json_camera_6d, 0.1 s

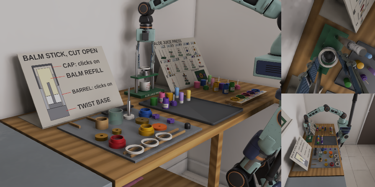R 22 -152 1657, -2 97 26, 100 3 -3, 56. Base. Camera 441, 1 -97 -26
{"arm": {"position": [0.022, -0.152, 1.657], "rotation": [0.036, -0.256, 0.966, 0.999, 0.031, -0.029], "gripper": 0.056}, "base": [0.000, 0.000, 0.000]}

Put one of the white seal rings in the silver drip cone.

{"arm": {"position": [0.022, -0.150, 1.657], "rotation": [0.036, -0.256, 0.966, 0.999, 0.031, -0.029], "gripper": 0.049}, "base": [0.000, 0.000, 0.000]}
